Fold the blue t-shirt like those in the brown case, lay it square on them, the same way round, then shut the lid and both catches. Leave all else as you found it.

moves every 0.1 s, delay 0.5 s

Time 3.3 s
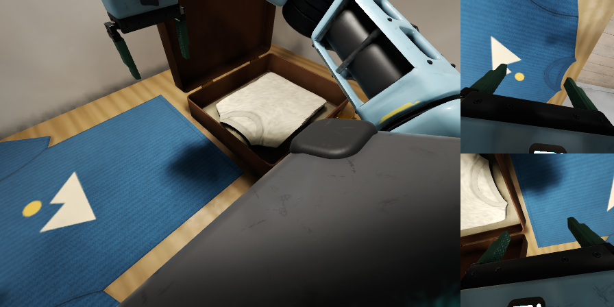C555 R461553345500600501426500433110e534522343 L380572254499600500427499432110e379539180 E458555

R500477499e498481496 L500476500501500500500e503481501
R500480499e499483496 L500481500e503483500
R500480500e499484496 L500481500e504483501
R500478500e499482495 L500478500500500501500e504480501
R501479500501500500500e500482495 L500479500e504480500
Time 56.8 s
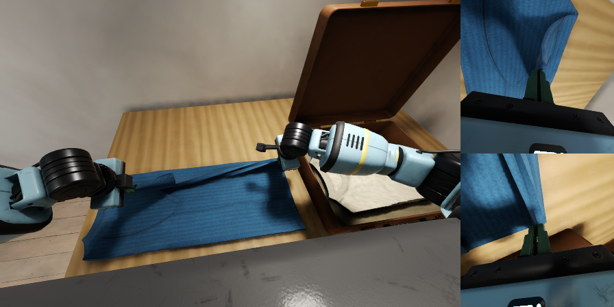C552 R546638348508592537486464592004e610576292 L426622306494593536486464592003e366572241 E492552

R500506497507500501500e503513489 L501523490507500502500
R500506498507500501500e503512489 L501521492506500502500
R500505499505500501500e502510491 L501517494505501501500
R500503499504500501500e501508493 L501512495504501500500
R500502499 L501506498
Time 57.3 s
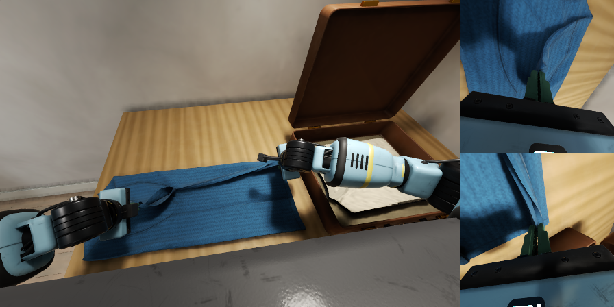C552 R547640345507586550487451586004e613579288 L427634298493587548486451586002e365577232 E492552

L500502499
hold
hold
hold
hold
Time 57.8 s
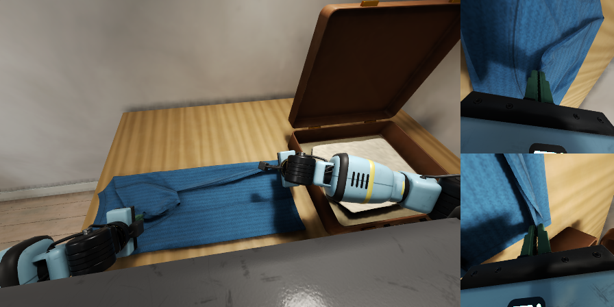C552 R547643344505581558487443581004e614584283 L428643294492582557488443581002e366581228 E492552

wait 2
R500502500 L500501500
R500503500500500500505e498506496 L500502500500500500510
Re498508494 L500502499500500500507
R500501499500500500515 L500501498500500500515
R500500498e500506496 L501500497
R501499497e500507495 L501499497
L500499498
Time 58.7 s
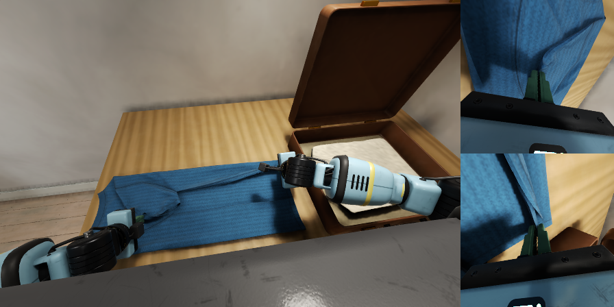C552 R547644344505581558488443581008e613585283 L428644294492582557488443581009e366581228 E492552

hold
R500499500
hold
R500500500500500500503 L500500499500500500503
R500498498499500500500 L501497497
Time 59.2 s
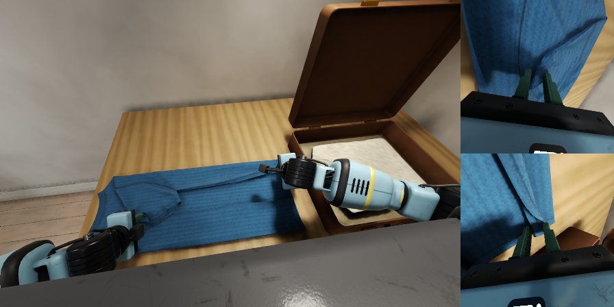C552 R547643343505581558487443581023e614587280 L428643293492582557488443581024e366581228 E492552

R501495493498500499504e501501497 L501494493498500500505
R502490489496500499500e503500496 L501489489496500500500
R502487485494500499500e505496499 L502483487494500499508
R502482485492500499500e504492504 L502480489492499499500
R502479488489500498504e501489508 L502477494489499499500
R501477491487500498500e497488512 L504476499486500498500
R499475492485500498500 L506475502485500497503
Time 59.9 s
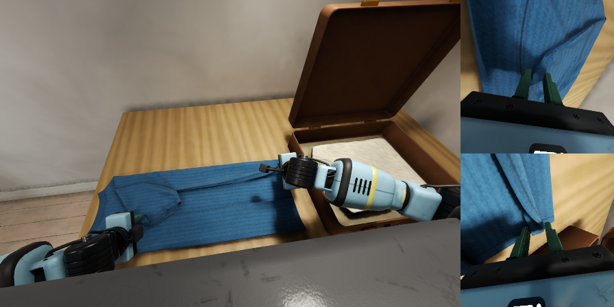C552 R547642341505582556487445582029e614587279 L429642291492583555488445582024e365580227 E492552

R499475492485500498500 L507476505486500498500e504491526
R499475494486500498503 L507477508487500498500
R499479495489500498500 L507480509488500498500
R499483497492500498500 L505485509491500498500
R499490498495500499500 L503491506495500499500
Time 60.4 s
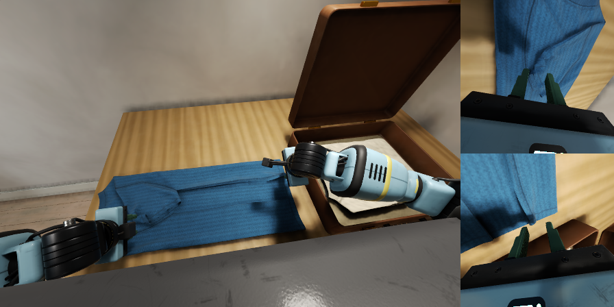C552 R548631335508591540486461591033e614582284 L430630287494592538486462591035e364575234 E492552

R499496500
hold
L500500500
hold
R500500500
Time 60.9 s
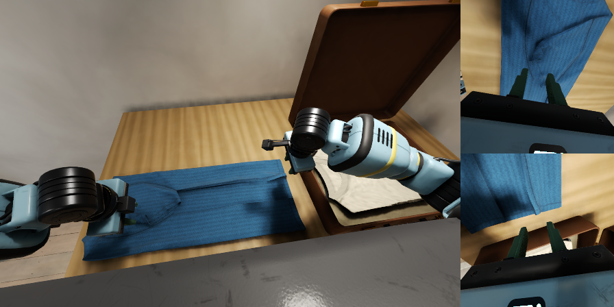C552 R547619332511597520485482597036e610578290 L433619291498598518485482597035e367572245 E492552

R499500499 B500499500
R498500499 B500497500
R496500499 B501496500
R495500499 B501495500
R494500499 B501494500
R493500498 B501492500
R492500497 B501491500
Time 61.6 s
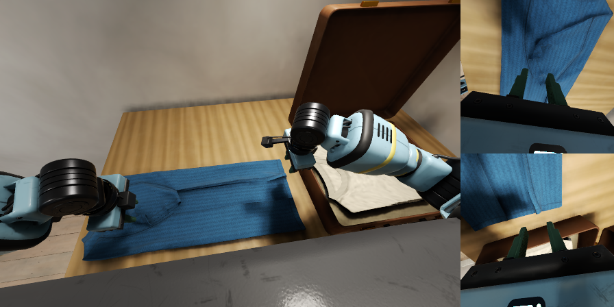C552 R547619332511597519485482597036e610579290 L434619292498598517485483597035e367572245 E492552

R491501498 B501490500
R490500498 B501489500
R488500497 B501489500
R488500496 B501488500
R487500496 B502487500
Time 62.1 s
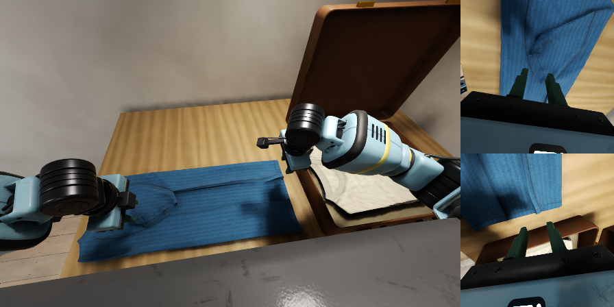C552 R543619331511597519485482597036e607580292 L433619291497598517485483597035e367572245 E492552

R487500497e489501506 B502486500
R486501497e489501507 B502485500
R485500496e488502506 B502484500
R485499496 B502484500
R485499496 B502484500
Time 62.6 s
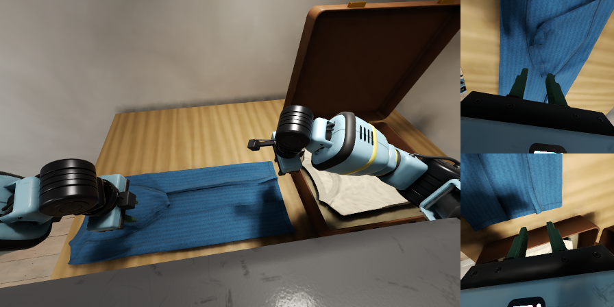C552 R537619329511597520485482597036e602582294 L434619292498598517485483597035e367572245 E492552

R484501495 B502484500
R484500496 B502483501
R483500496 B501483501
R484500496 B501483500
R484500495 B502484500
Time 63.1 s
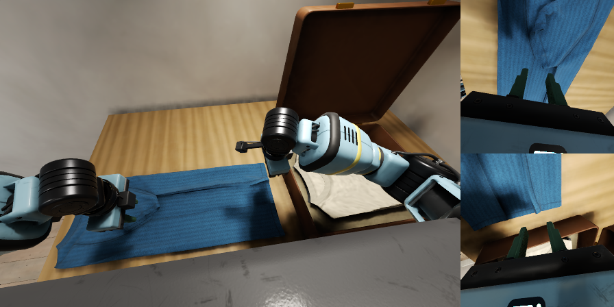C552 R529619327511597519485482597036e595583297 L433619291497598517485483597035e367572245 E492552

R484500496 B502484500
R484500496 B502484500
R485500496 B502484500
R486500496e487499504 B502485500
R486500496 B502485500
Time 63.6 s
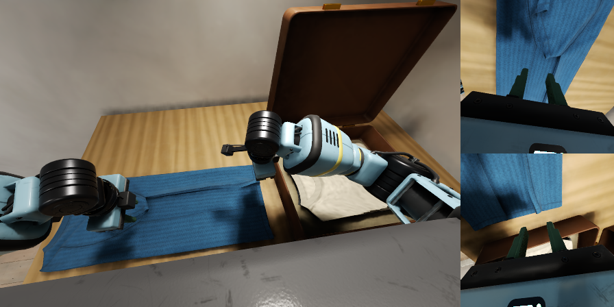C552 R520619324511597520485482597036e586585299 L433619292497598517485482597035e367572246 E492552

R486500497 B502486500
R487500497 B501487500
R488500497 B501488500
R489499496 B501488500
R490500497 B501489500
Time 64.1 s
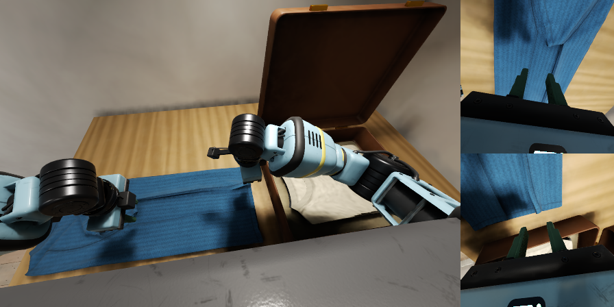C552 R512619322511597520485482597036e579586301 L433619292497598517485482597035e367572245 E492552

R491500498 B501491500
R492500498 B501492500
R492500498 B501493500
R494500499 B501494500
R496500499 B501495500
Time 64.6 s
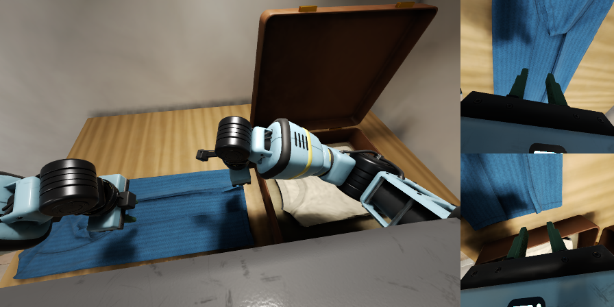C552 R505619320511597520485482597036e573587302 L433619291497598517485483597035e367572245 E492552

R497500499 B501496500
R498500499
hold
hold
R500500496499497500500 L502500505499503500500
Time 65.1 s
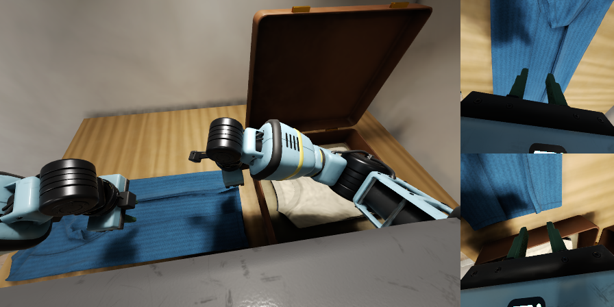C552 R502619320511597520485482597036e569587302 L433619291497598517485483597035e367572245 E492552

R501500491498494500500 L504500511499506500500
R502501486497491500500 L507500518498509501500
R501501481497487501500 L509501523497512501500
R501501479496485501500e509496502 L512501526497515501500
R501502478495484501500e510489506 L513501527497516501500
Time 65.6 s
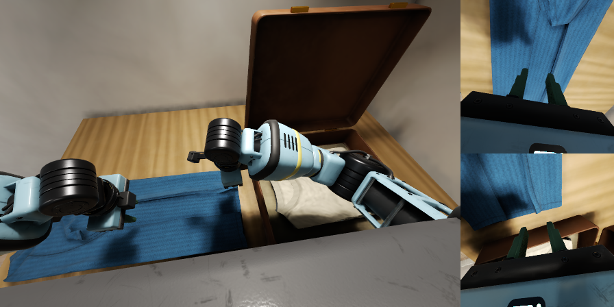C552 R501619319511598519483483597036e569587302 L434619292498599517487483598035e368572246 E492552

R501502479495484501500e510486506 L515502526497516501500
R501503479495484500500e509487505 L516503525497516501500
R501503480495484500500e506491503 L516503524497516501500
R501503481495484501500e506492504 L517504522496516500500
R501503483495484501500e506490505 L518503521497516500500
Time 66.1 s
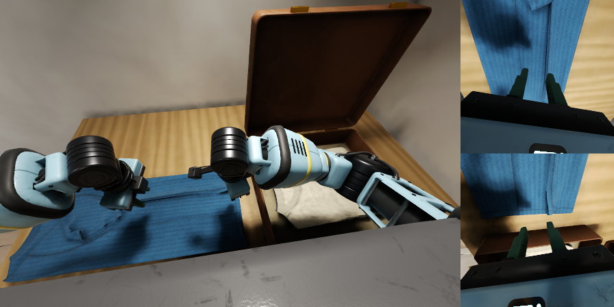C552 R502619309506599515460489591036e573586302 L439619304500599512510488599035e374573257 E492552

R500503484495484501500e504493503 L519503518497516501500
R500503486495484501500e503497500 L520503517497516501500
R500504487495484500500 L521504515497516501500
R500505489497483500500 L522504513498516501500
R500505490498483500500 L523505511499516500500
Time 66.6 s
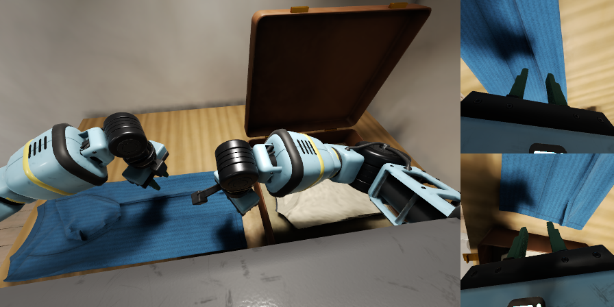C552 R503621298502600507435496575036e577580305 L448621317501600505540495591035e385573269 E492552

R500506491499484500500 L524506511500516500500
R499507492500484500500 L524507512501516500500
R499508492500483500500 L526508511501517500500
R499508492500483500500 L527508510500517500500
R500509493500483500500 L528509510500516500500
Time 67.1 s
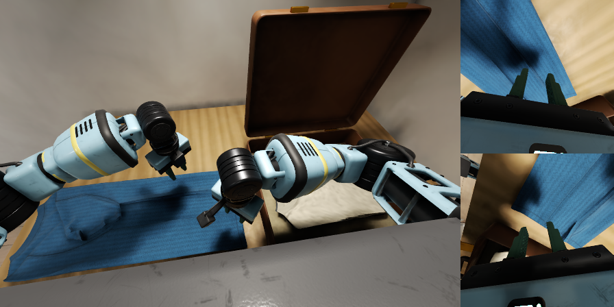C552 R503624291500600500414500552036e577580305 L460624325500600499566500575035e398573279 E492552

R500510494500483500500 L530510510501516500500
R499511495500483500500 L531510509501517500500
R498511495500484501500e499498501 L531510509500516500500
R499510496500485500500 L530510508500515500500
R499509498500486500500 L528510506501514500500
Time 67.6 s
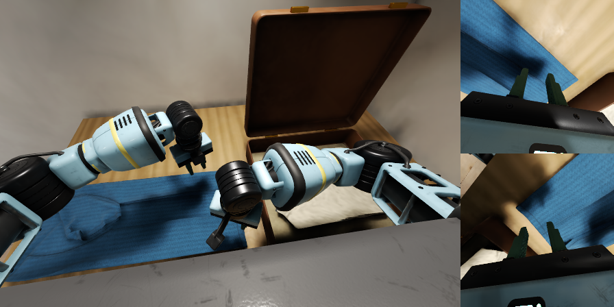C552 R502628287500600500402500522036e577580305 L474628331500600500586500551035e412573286 E492552

R499508499500489500500 L522508504501511500500
R499506499500492500500 L515506502500508499500
L508503501
R499501500500499500500 L502501500500501500500
hold
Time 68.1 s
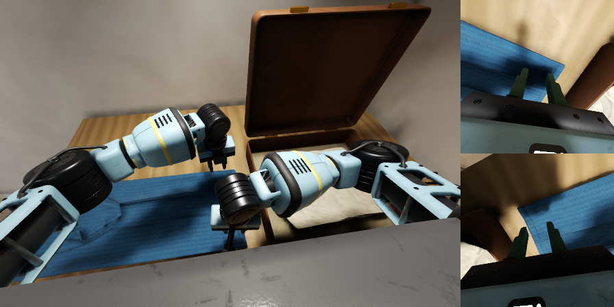C552 R502634285500600500400500492036e576580305 L490634336500600500597500523035e429573289 E492552

R500500500 L500500500
hold
R501501500 L501502499
R501503500 L502504498
R502506499 L503507496
R502508499 L504508495
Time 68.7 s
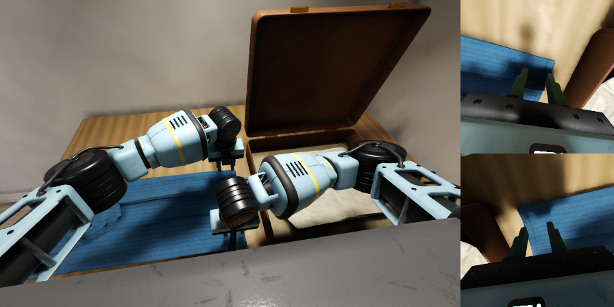C552 R501635285500600500401500485036e575580305 L495635337500600500599500516035e433574290 E492552

R502510499 L505510495
R502511499 L504511496
R502511499 L503512497
R501511500 L502512498
R500511500 L501512498
R500511500 L500512499
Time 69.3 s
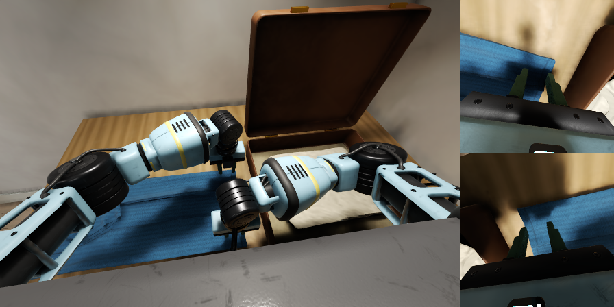C552 R502638284500600500401500485036e576582304 L496638335500600500599500516035e434576289 E492552

R500511500 L500511500
R500510500 L500511500
R500508500 L500509500
R500505500 L500506500e500499501
R500503500
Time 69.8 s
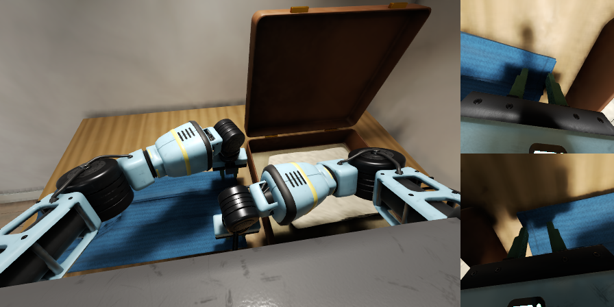C552 R503644284500600500401500485036e577585302 L497645333500600500599500516035e436579288 E492552

hold
hold
R499502500500500501492 L499505499500500500495
R498502500 L498505499500500500490
R498502500499500500493 L497505499
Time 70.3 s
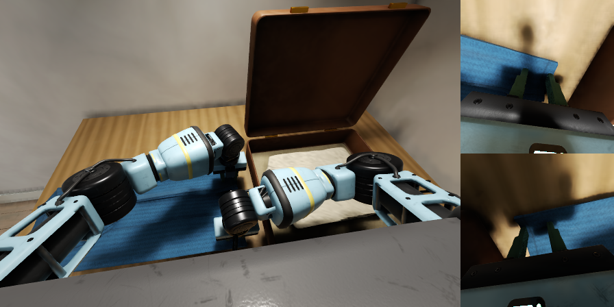C552 R503648284501600500401501485036e577586301 L497648334500600500599500516035e437579288 E492552

R498502500499500500490 L496505499499500501495
R498502500500500500496
R497502500500500500497 L496505499500499501494
L495505499
R497502499500500500493 L495505499499500500495
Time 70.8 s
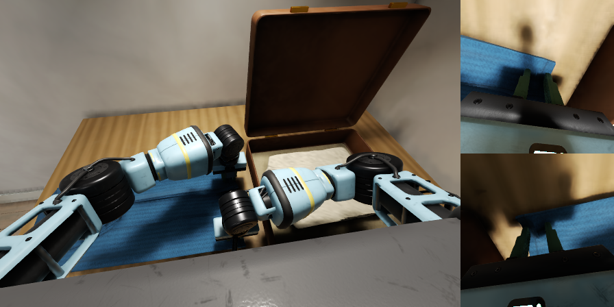C552 R502648284500600500401500485025e577586301 L497648333501600501599499516026e436579288 E492552

R497502499e498498501
R498502500500500500497 L496504500500500501496
R498502500 L496505499500500501500
R498502500500500500497 L496505499499500500497
R497502500
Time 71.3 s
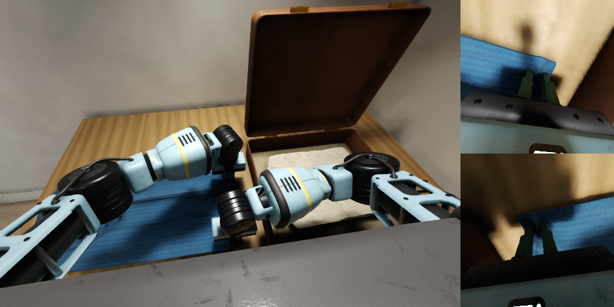C552 R501648284501600500401501485011e575587301 L496648333501600501599499516013e435579288 E492552

L496504499
R498502500 L496504499500500501500
R497502500 L496504499
hold
hold
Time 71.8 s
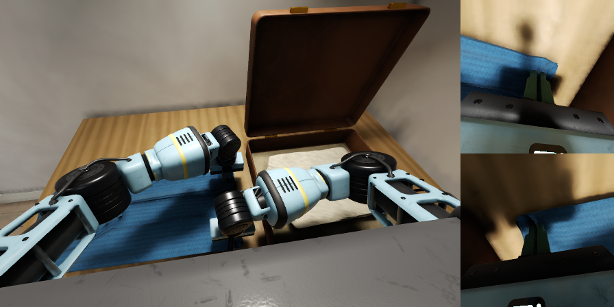C552 R500648284501600501401501485003e574586302 L495649333501600500599499516004e434579288 E492552

L497505500
hold
R500502500499500501507 L497504500499500501505
R501502500 L499504500
R502502500500500500515 L501504500500499500511
R504502500 L503504500
R505502501500500500510 L503503500500500500509
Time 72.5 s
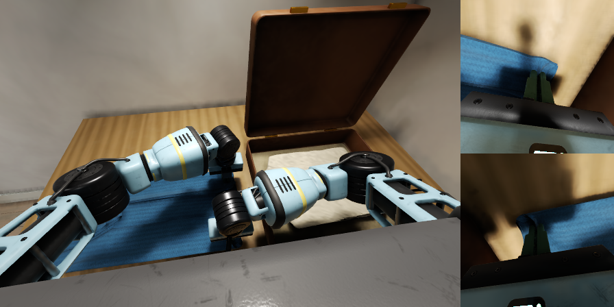C552 R499648284501600501401501485003e573586302 L495649333501600501599499516004e433579288 E492552

R506502501 L504503500
R506502501500500499510 L504503500500500500510
R505502501 L505503500
R505502501 L504503501
hold
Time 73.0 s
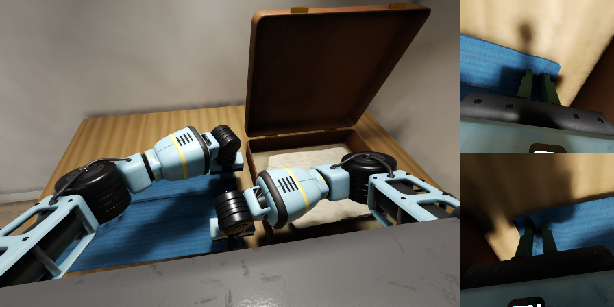C552 R501648284500600500401500485026e575586302 L496648333500600501599499516026e435579288 E492552

hold
hold
R502499500 L500499499499500500503
R502495500500500500504 L501496499499500500505
R501492500 L501493500
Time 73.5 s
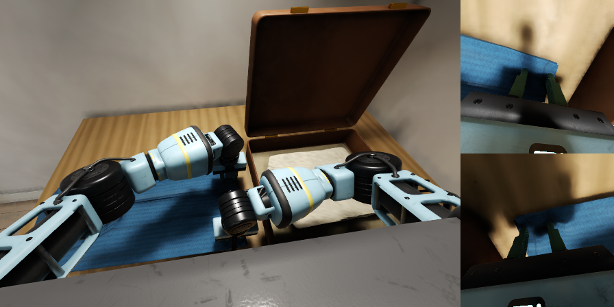C552 R502648284500600500401500485036e577586302 L497648334500600501599500516035e436579288 E492552

R500491500500500500510 L500491500500500501509
R502494501499500502500 L502494501500500502500
R505497501499500504504 L506498501500500503505
R507500501 L507500500499500504500
R507500501500500502500 L507500500
R504500500 L504500501500500501500
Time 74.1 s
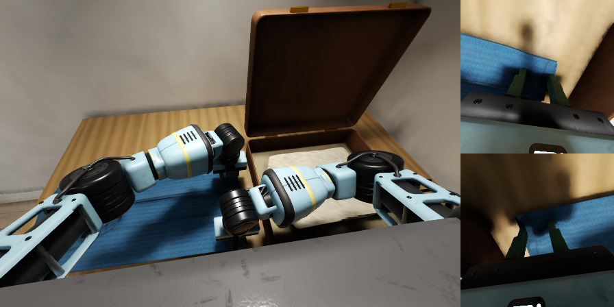C552 R503646284500600500401500484046e577585302 L497646333500600500599500516047e436578288 E492552

hold
hold
hold
R500502500 L500502499
R500504500 L500504499
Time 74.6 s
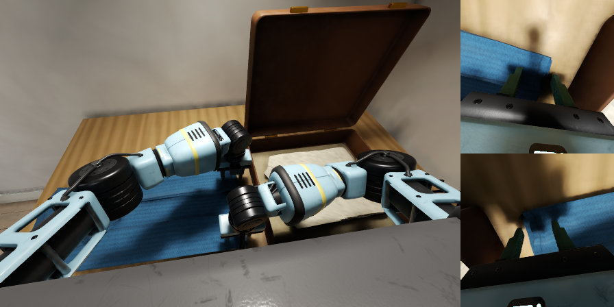C552 R505644285495600500401495485054e583584301 L500645334495600499599505516054e442577289 E492552

R500506500 L500506500
R500507500 L500507500
R500508500 L500507500
R500507500 L500507500
R500506500e500500501 L500506500
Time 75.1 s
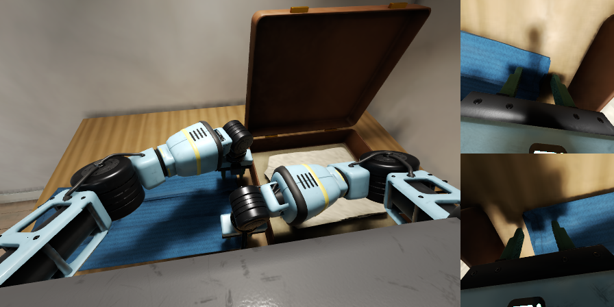C552 R506645285495600500401495485054e583584301 L500646334495600499599505516054e442577288 E492552

R500504500 L500504500
R500503500
L500503501
hold
hold
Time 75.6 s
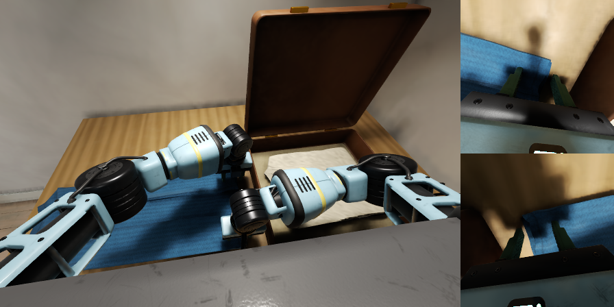C552 R506649285495600500401495484053e583586300 L500649334495600499599505516054e443578288 E492552

R499503500499500500496 L499503500500500500495
R498503499499500500492 L498503500500500500491
R498503499500500500500 L497503500500500500500
R499503500500500500493 L497503500500500500493
R498503499 L497503500
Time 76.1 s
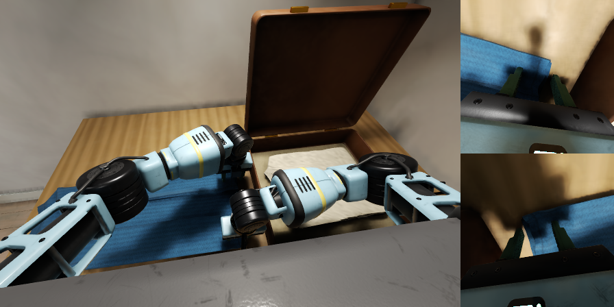C552 R506649285495600500401495484053e583585300 L500649334494600499599506516054e444578288 E492552

R499503500500501500497 L497503500500500500496
R498503500 L497503500
R498503500500500500494 L497503500500500500495
R498503500 L496503500
R499503500499500500496 L497503500499500501496
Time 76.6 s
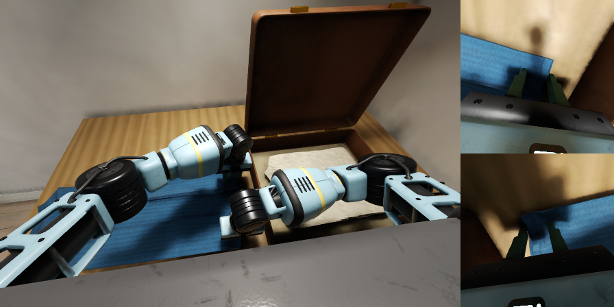C552 R504649285493600499401493484038e583586300 L499649334493600499598507516039e443578288 E492552

R498503500 L496503500
R499503500500500500500 L497504500
R499503500
R499503500500500500500
hold
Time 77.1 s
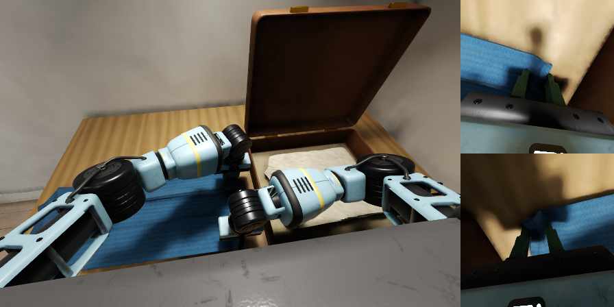C552 R503649284492600499402492485027e582586300 L498649333492600499598508516027e442578288 E492552

hold
R499503500500500500495 L497503500500500500495
R498503499500500500490 L496503500500500500490
L496503500
R499503500500500499494 L497504499500500500495
hold
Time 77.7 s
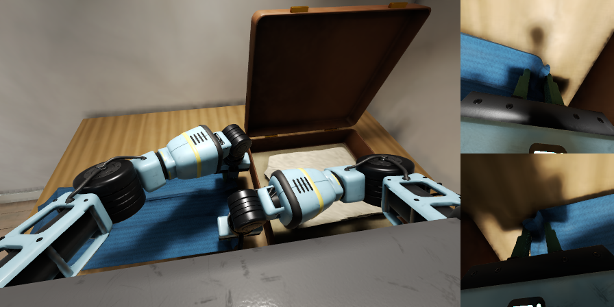C552 R502649284491600499402491485026e582586300 L498649333492600499598508516027e442578288 E492552

R498503499499500499495 L497504500500499500495
R498503499 L496504500
R498503500 L496504500500500500496
R498503500 L496504499
R497503500500500500495 L496504500
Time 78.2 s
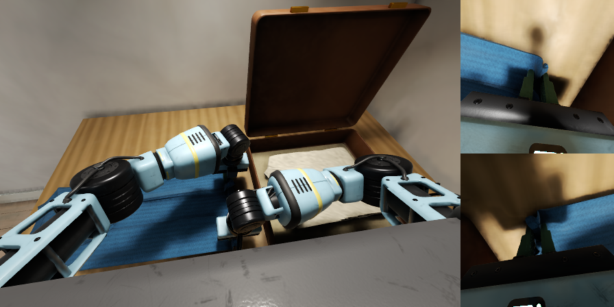C552 R501648284491600499402491485013e581586300 L496649333491600499598509516014e441578288 E492552

R497503500 L496504500
R498504500 L496504500
hold
R499503500
hold
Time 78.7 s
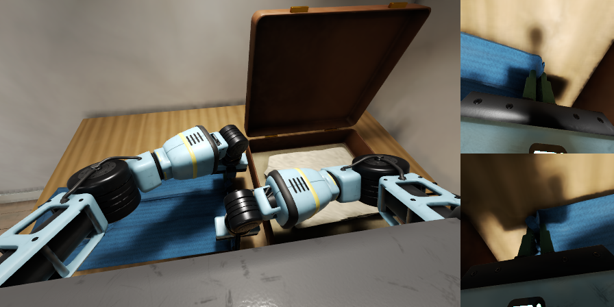C552 R500648284492600499402491484008e580587300 L495649333492600499598508516006e439578288 E492552

hold
R498498500 L496499499
R497492499 L495493499
R494483499 L494484500
R493477499 L493477499
R490474498500500501500e489488508 L490474498
R488473498 L487473498499500501500
